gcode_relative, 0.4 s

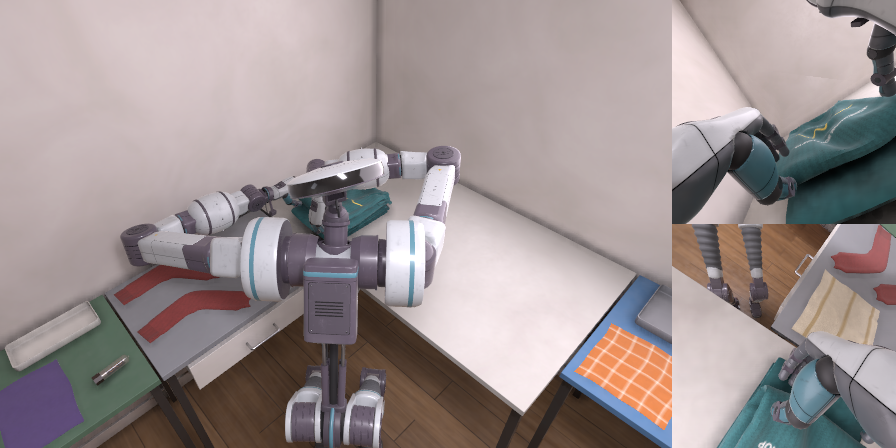R 560 70 88, 44 -40 -80, -60 54 -59, 39, tips 21 28 153, 30 87 155, 5 87 155. L 717 215 90, 44 -39 -81, -60 55 -59, 38, tips 21 -29 153, 30 -87 155, 6 -88 155. Base. Camera -788 -133 1292, 74 10 -66, 9 -99 -5

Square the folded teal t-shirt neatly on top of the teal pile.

T1 G91 G1 X6.3 Y-6.4 Z-10.4 A0.0 B0.0 C0.0 S38.3
T2 G91 G1 X5.3 Y-4.4 Z-12.0 A0.0 B0.0 C0.0 S38.0
